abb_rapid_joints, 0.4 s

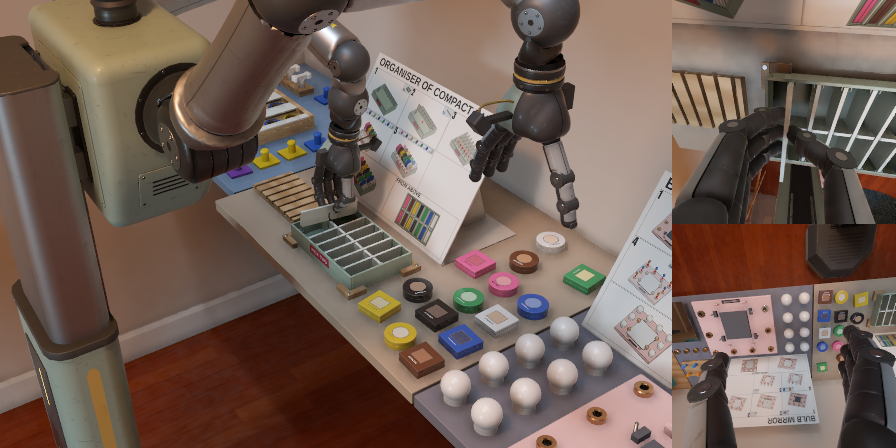R joints 3 138 -3 107 -74 46 21, 390 -502 425, 0 0 -100, 0 100 0, 126, tips 0 -75 145, 23 74 147, 0 74 147, -23 74 147. L joints 97 16 -119 99 -69 7 -98, 462 97 75, -10 11 -99, -1 -99 -11, 0, tips 0 11 144, 23 -6 146, 0 -6 146, -23 -5 146. Torso joints 775. Base. Camera -323 -1212 1020, 43 72 -55, 85 -53 -3
T_ROB_R: MoveAbsJ [3.2,137.8,-3.4,106.7,-73.5,45.5,20.8], vmax, fine, tool0;
T_ROB_R: g_MoveTo 126.1;
T_ROB_R: Set_thumb [0.0,-75.3,145.1];
T_ROB_R: Set_index [23.0,73.7,146.7];
T_ROB_R: Set_middle [0.0,73.7,146.7];
T_ROB_R: Set_ring [-23.0,73.7,146.7];
T_ROB_L: MoveAbsJ [96.7,15.9,-119.3,99.4,-68.7,6.8,-98.5], vmax, fine, tool0;
T_ROB_L: g_MoveTo 0.0;
T_ROB_L: Set_thumb [0.0,11.0,143.9];
T_ROB_L: Set_index [23.0,-5.8,146.1];
T_ROB_L: Set_middle [0.0,-5.6,145.7];
T_ROB_L: Set_ring [-23.0,-5.4,146.2];
Set_torso [774.8];
Set_base [0.0,0.0,0.0];

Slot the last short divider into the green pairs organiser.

T_ROB_R: MoveAbsJ [3.1,137.8,-3.3,106.7,-73.5,45.6,20.8], vmax, fine, tool0;
T_ROB_R: Set_index [23.0,73.6,146.8];
T_ROB_R: Set_middle [0.0,73.6,146.8];
T_ROB_R: Set_ring [-23.0,73.6,146.8];
T_ROB_L: MoveAbsJ [96.7,15.8,-119.7,102.1,-68.3,2.1,-95.5], vmax, fine, tool0;
T_ROB_L: Set_thumb [0.0,-12.8,130.7];
T_ROB_L: Set_index [23.0,7.7,139.8];
T_ROB_L: Set_middle [0.0,7.8,139.3];
T_ROB_L: Set_ring [-23.0,7.7,140.1];
Set_base [0.0,-0.2,0.0];
